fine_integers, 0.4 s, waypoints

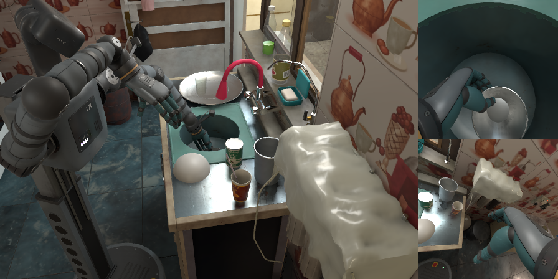R 318 62 1205, 0 0 -100, 100 0 0, 96, tips 15 -12 123, 21 106 124, 4 106 125, -13 107 122, -28 104 102. L 310 525 679, 53 -26 -81, 32 -82 47, 18, tips 15 -31 124, 21 -64 125, 4 -64 125, -12 -61 121, -27 -64 109. Camera 700 -629 1763, -25 73 -64, 95 30 -3
31823,6182,120471,-22221,-22193,34,9600,1492,-1201,12307,2112,10563,12425,393,10631,12533,-1256,10666,12163,-2816,10434,10224,30976,52458,67857,25901,6230,6721,1845,1466,-3061,12446,2097,-6424,12529,369,-6388,12526,-1195,-6064,12095,-2722,-6369,10946

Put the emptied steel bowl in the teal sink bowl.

31821,6206,120468,-22220,-22193,13,9600,1492,-1200,12307,2113,10562,12425,393,10631,12533,-1256,10666,12164,-2816,10434,10224,30868,53175,69095,25903,6235,6717,1950,1476,-3062,12394,2057,-6462,12528,371,-6450,12533,-1257,-6395,12150,-2725,-6601,10948
